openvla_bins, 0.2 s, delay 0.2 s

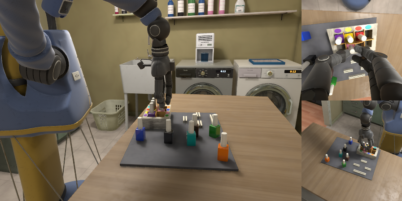R 47 1 856, 8 91 41, 30 -41 86, 5, tips 0 -15 176, 15 15 178, -15 11 177. Base. Camera 348, -3 -96 -29

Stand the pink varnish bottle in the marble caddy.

127 129 129 128 128 128 13 128 124 129 128 132 129 128 129 128 128 128 128
